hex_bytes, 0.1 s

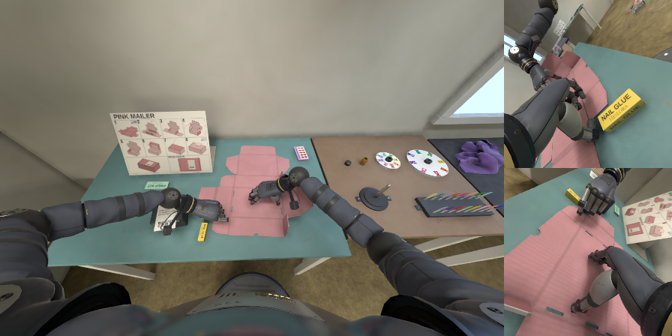R 57 684 341, -3 100 1, -100 -3 6, 96, tips 16 -12 122, 21 106 124, 4 108 125, -12 107 121, -27 103 103. L -143 690 265, 22 97 13, -96 19 21, 29, tips 16 -17 107, 16 -78 107, 6 -44 74, -10 -40 66, -22 -39 60. Base. Head 2 52. Camera 1499, 0 79 62, 100 0 0

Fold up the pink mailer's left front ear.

8008008008008008001538008008008008008008008008008008008008008008007F77D28187F67E77EAB26800800800800800800800800800800800800800800800800800800800800
